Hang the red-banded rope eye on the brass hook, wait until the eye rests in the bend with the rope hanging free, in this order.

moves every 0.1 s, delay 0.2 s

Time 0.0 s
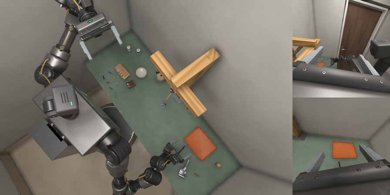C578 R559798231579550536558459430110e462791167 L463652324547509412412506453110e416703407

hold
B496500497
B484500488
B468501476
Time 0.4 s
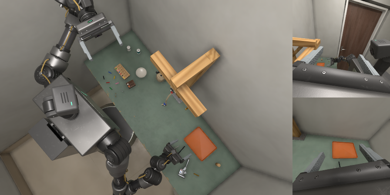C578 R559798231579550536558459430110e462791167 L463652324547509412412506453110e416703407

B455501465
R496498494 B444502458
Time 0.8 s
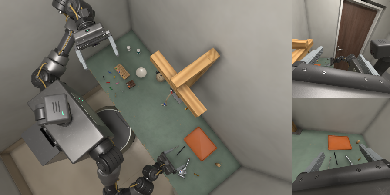C578 R546798211581550530553459426110e448791156 L458652311540509409408505460110e416703398

B446502459
B455502467
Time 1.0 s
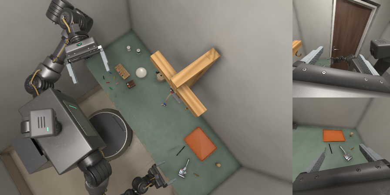C578 R532798192583550525548459423110e431791145 L450652297534510407406506466110e416703389

B469501479
R502501502 B485500489
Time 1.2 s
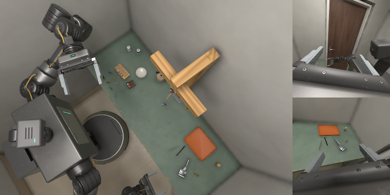C578 R520798178584550520544459420110e415791136 L444652287529509405404506472110e416703380

R504501504 L504501505
hold
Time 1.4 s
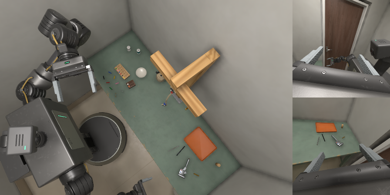C578 R513797171585549518541459419110e405791131 L440651282526509404404506474110e415703375

hold
hold
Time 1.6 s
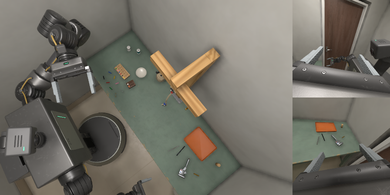C578 R513798171585549518541459419110e404791130 L440652282526509404404506474110e414702374

hold
hold
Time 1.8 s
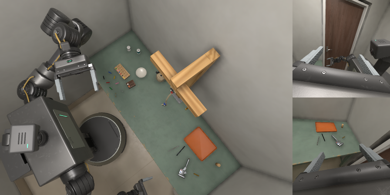C578 R514798172585550518541459419110e405791131 L442652284526509404403505474110e414703375

hold
L503501502
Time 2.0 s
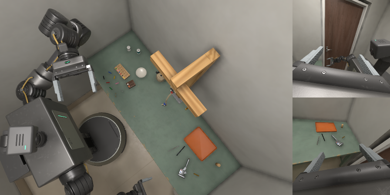C578 R513798171585550518541459419110e405791130 L440652282526509404403506475110e414703375

hold
hold
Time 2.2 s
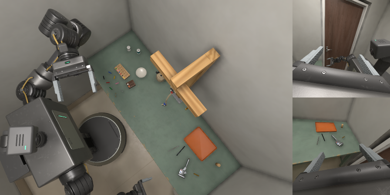C578 R514798171585550518541459419110e404791130 L441652283526509404403506474110e414703374

L506507501500496500497
L517516504500492500491
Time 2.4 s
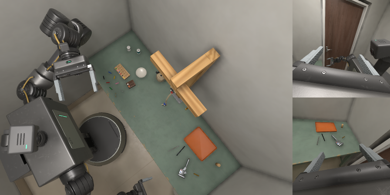C578 R514798172585550518541459419110e404791130 L441652283526509404403506474110e414703374

L531529509500487501500
L539536512499483501494
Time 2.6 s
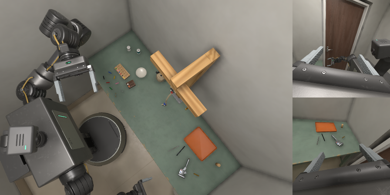C578 R514798171585550518541459419110e405791130 L442653283529509405404506472102e414703375

L545542513499480501500
L545543512499480501494
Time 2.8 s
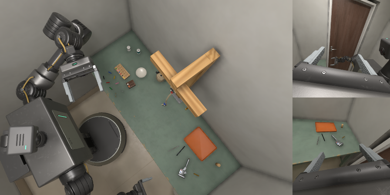C578 R514798171585550518541459419110e404791130 L449659285537509408407505463095e413706376

L545542512500480501500
L546542512500479501493
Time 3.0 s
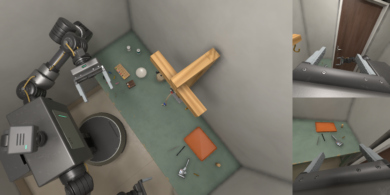C578 R514798172585550518541459419110e404791130 L458667287549509413413504451089e413712378

L546541513500479500500
L545541513499480500494
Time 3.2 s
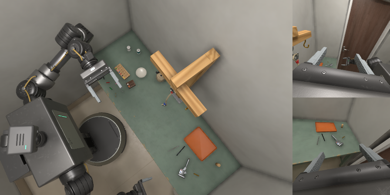C578 R514798171585550518541459419110e405791130 L466675290560509420420504440083e412718378

L546541514499480501500
L546541513499479501494e512528486
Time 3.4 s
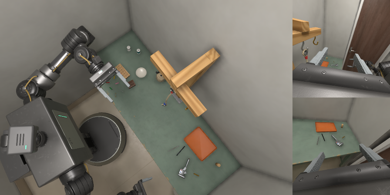C578 R514798172585550518541459419110e404791130 L475683292570509429429503430076e413722378

L546540513500479501500
L547541512500479501494
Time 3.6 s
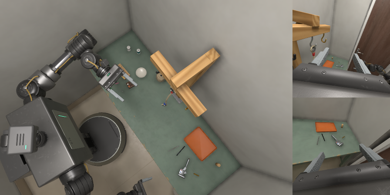C578 R514798172585550518541459419110e404791130 L484691295579509439439502421070e414728377

L548539513500479501500
L547538512499479501494
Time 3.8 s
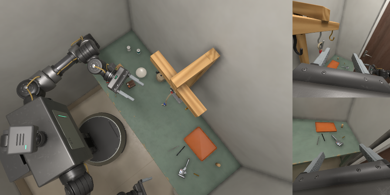C578 R514798172585550518541459419110e404791130 L493699298586509450450502413064e417734374

L547535512499480500500
L546532510499481500497
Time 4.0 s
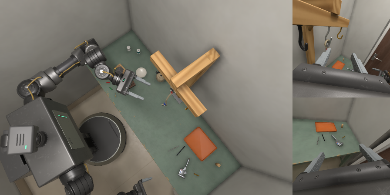C578 R514798171585550518541459419110e404791130 L502707300592510463462501407058e419740370

L542526509500483501500
L535518506500486501500
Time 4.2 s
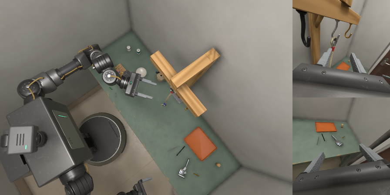C578 R514798172585550518541459419110e405791130 L511713302596510475474501403055e422746365

L523509503500491500500
L513504501500494499500
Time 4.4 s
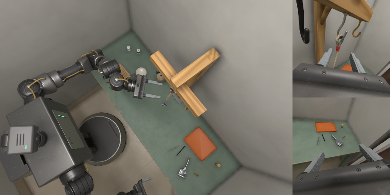C578 R514798172585550518541459419110e404791130 L519718304598511485485501401055e424752360

hold
hold
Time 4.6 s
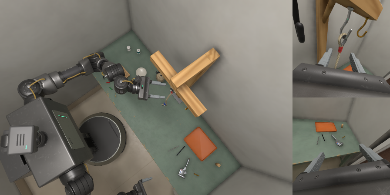C578 R514798171585550518541459419110e405791130 L523720304599511490490500400055e426753357

hold
hold
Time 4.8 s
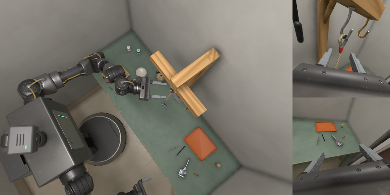C578 R514798172585550518541459419110e405791130 L524720305599511492492501400055e426753357

L509501499499500500493
L518503499499500500486
L526505498
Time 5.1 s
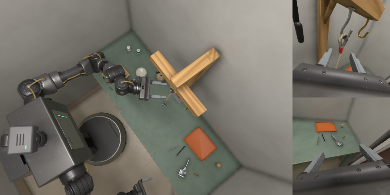C578 R514798172585550518541459419110e405791130 L524720305599510492492501400055e426753357

L527505498500499500497
L522504498
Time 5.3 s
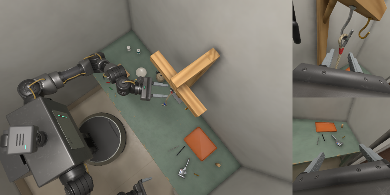C578 R514798172585550518541459419110e405791130 L527720304599511492492500400041e427753356

L515502499
L508500500
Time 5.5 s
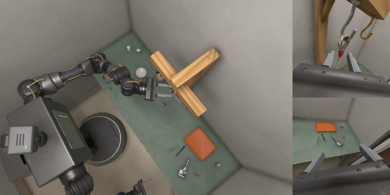C578 R514798172585550518541459419110e404791130 L532722304599511492492500400038e429752354

hold
hold
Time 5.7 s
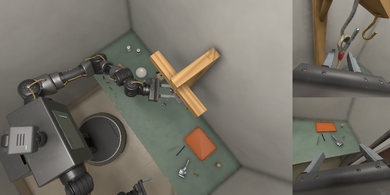C578 R514798171585550518541459419110e405791130 L535722304599511493493500400038e430751353

L499500500500500500462
hold
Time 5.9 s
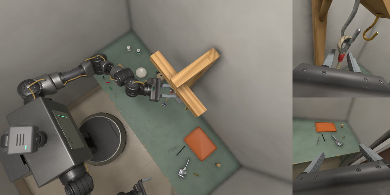C578 R514798172585550518541459419110e405791130 L536722304599511493493500400038e430750353

hold
hold
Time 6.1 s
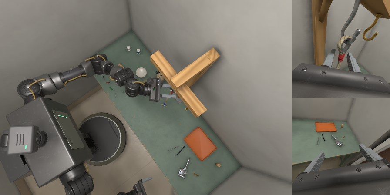C578 R514798172585550518541459419110e405791130 L536722304599511493493500400034e430750353

hold
L500500500
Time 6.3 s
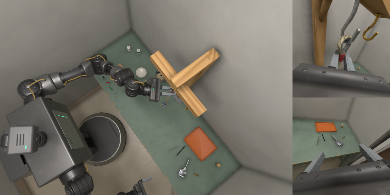C578 R514798171585550518541459419110e405791130 L536722304599511493493500400015e430751353

hold
hold
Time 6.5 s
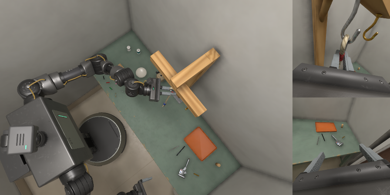C578 R514798172585550518541459419110e405791130 L536722304599511493493500400012e430751353

hold
hold
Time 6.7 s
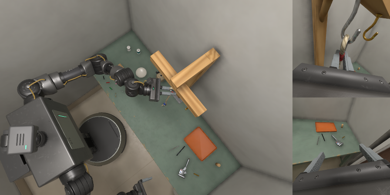C578 R514798172585550518541459419110e405791130 L536722304599511493493500400012e430751353

hold
hold
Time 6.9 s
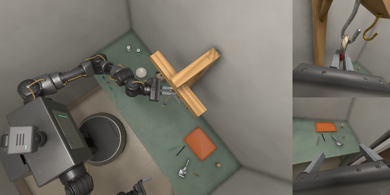C578 R514798172585550518541459419110e405791130 L536722304599511493493500400012e430751353

hold
hold
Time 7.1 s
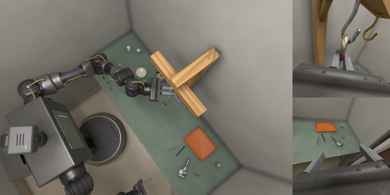C578 R514798172585550518541459419110e405791130 L536722304599511493493500400012e430751353

hold
L500500500500500502500
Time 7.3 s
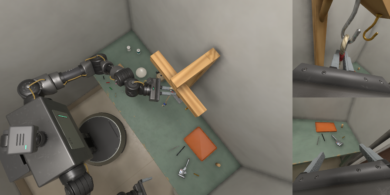C578 R514798172585550518541459419110e405791130 L536722304599511493493500400012e430751353

L499500499501500504500
L498500499500500506500
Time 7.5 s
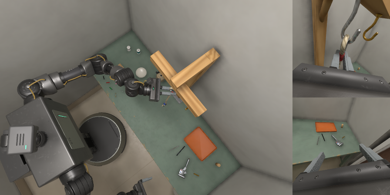C578 R514798172585550518541459419110e405791130 L536722304599511493493500400012e430751353

L497500498499500508500e508496489
L496499498498500510500
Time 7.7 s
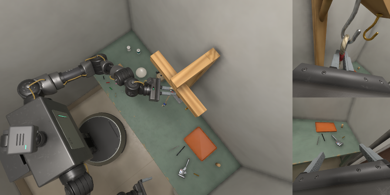C578 R514798172585550518541459419110e405791130 L536722304599513493493500400012e431750352

L494497497497500512500
L492494495494501513500
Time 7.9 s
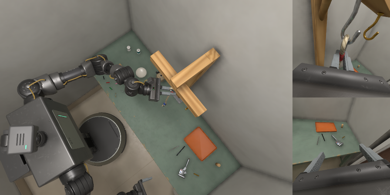C578 R514798172585550518541459419110e405791130 L535722304598517493493499400012e432749351

L491492494491500514500
L490489493490500514500e516466482
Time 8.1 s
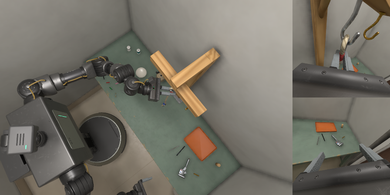C578 R514798172585550518541459419110e404791131 L534722303597524492493496400012e434747347

L489487492491500513500e513459488
L487485491493500511500e508455497
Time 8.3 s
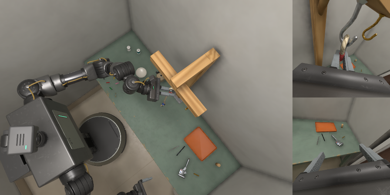C578 R514798171585550518541459419110e404791131 L533720302594532490493490401012e437744343

L486486491495500509500e502454505
L487487490497500506500e497457511
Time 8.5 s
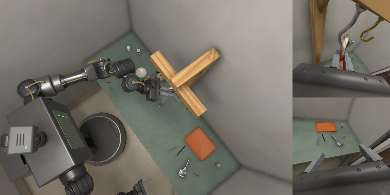C578 R514798172585550518541459419110e404791131 L531718300591539488494483402012e440737341

L486491490499500504500e495465512
L490496488e497477506
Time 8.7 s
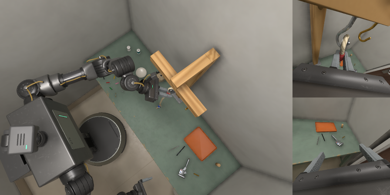C578 R514798172585550518541459419110e405791130 L529716299588544486495478403012e441728341

L496499487e499486500
L504501483e501489495
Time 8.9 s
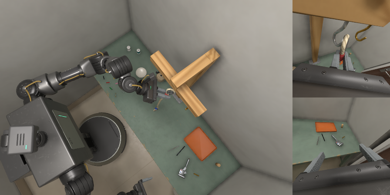C578 R514798171585550518541459419110e404791131 L526714297587546486496477403012e440721344

L508501480e502486493
L511500479499500500500e502484492
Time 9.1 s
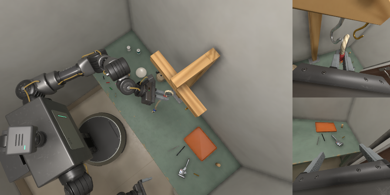C578 R514798171585550518541459419110e404791131 L525713294587547485496477403012e440718344

L512499480e502481492
L513499481e502482490
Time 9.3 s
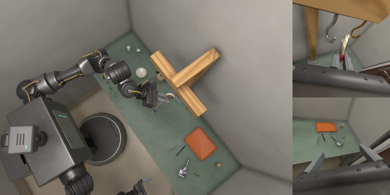C578 R514798172585550518541459419110e404791130 L527714291587548485496477403012e440716342

L513499481e502483489
L513500481
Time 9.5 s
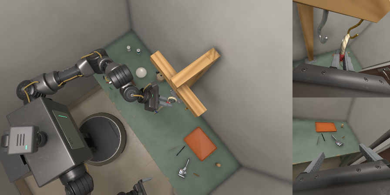C578 R514798171585550518541459419110e405791130 L529714287587548485497476403012e440712341

L514499481
L514499481
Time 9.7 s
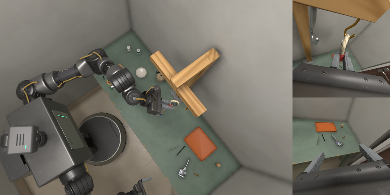C578 R514798172585550518541459419110e405791130 L531714283587548485496476403012e441709339

L513499482
L511499485
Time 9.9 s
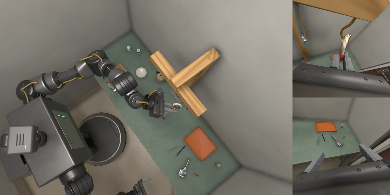C578 R514798172585550518541459419110e404791131 L534714279587548485496476403012e442707335

L508500489
L504500495
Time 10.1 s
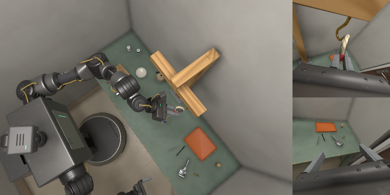C578 R514798171585550518541459419110e404791131 L537713276587548485496476403012e443706331

hold
L499499500
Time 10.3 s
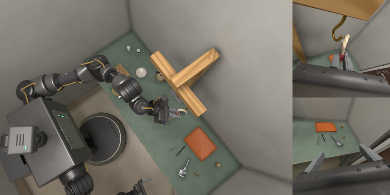C578 R514798171585550518541459419110e404791131 L539714273587548485496476403012e444705329

hold
hold
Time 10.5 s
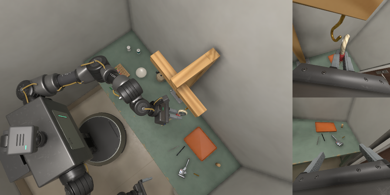C578 R514798171585550518541459419110e404791131 L539714273587547485496476403012e444705328

hold
hold
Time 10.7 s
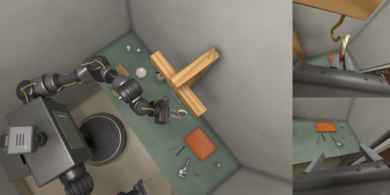C578 R514798172585550518541459419110e404791131 L539714273587547485496476403012e444705328

hold
hold
